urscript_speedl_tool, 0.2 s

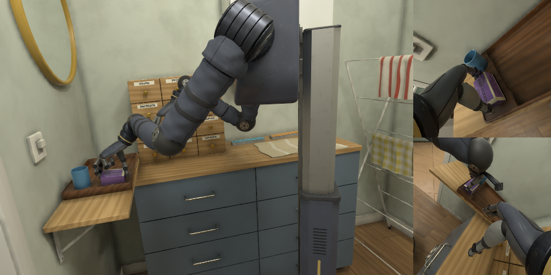R -189 245 1094, 0 100 0, -95 0 -32, 96, tips 15 -12 123, 21 106 124, 4 106 125, -13 107 122, -28 104 102. L -396 355 932, -7 100 -5, 98 8 18, 83, tips 16 2 125, 24 -97 127, 6 -94 125, -10 -43 56, -22 -42 51. Base. Camera 419, -2 25 97, 100 9 0

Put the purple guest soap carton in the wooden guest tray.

speedl(in_tool([0.000, 0.000, 0.000, 0.00, 0.00, 0.00]), a=5) # right
rq_move(0) # right
set_thumb([0.000, 0.000, 0.000]) # right
set_index([0.000, 0.000, 0.000]) # right
set_middle([0.000, 0.000, 0.000]) # right
set_ring([0.000, 0.000, 0.000]) # right
set_little([0.000, 0.000, 0.000]) # right
speedl(in_tool([0.014, -0.009, 0.022, -0.13, -0.15, 0.01]), a=5) # left
rq_move(74) # left
set_thumb([0.000, 0.000, 0.000]) # left
set_index([0.000, 0.000, 0.000]) # left
set_middle([0.000, 0.000, 0.000]) # left
set_ring([0.000, 0.000, 0.000]) # left
set_little([0.000, 0.000, 0.000]) # left
set_base([0.000, 0.000, 0.00])
